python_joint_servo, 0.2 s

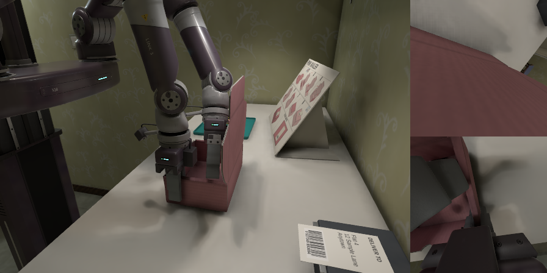R joints -14 57 14 96 -7 14 20, 438 -101 31, -1 -3 -100, 0 -100 3, 13. L joints -16 53 32 66 62 31 -24, 508 -45 62, 7 -49 -87, 24 -84 49, 94. Torso joints 820. Base. Camera 647 -552 365, -27 89 -37, 96 28 -3
right.servo_j([-0.247, 0.990, 0.241, 1.682, -0.115, 0.243, 0.356])
right.gripper.move(0.013)
left.servo_j([-0.282, 0.928, 0.555, 1.157, 1.082, 0.537, -0.425])
left.gripper.move(0.094)
torso.move(0.820)
base.move(0.000, 0.000, 0.000)

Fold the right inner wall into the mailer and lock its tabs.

right.servo_j([-0.255, 0.994, 0.241, 1.672, -0.172, 0.257, 0.419])
right.gripper.move(0.000)
left.servo_j([-0.283, 0.954, 0.551, 1.135, 1.084, 0.536, -0.426])
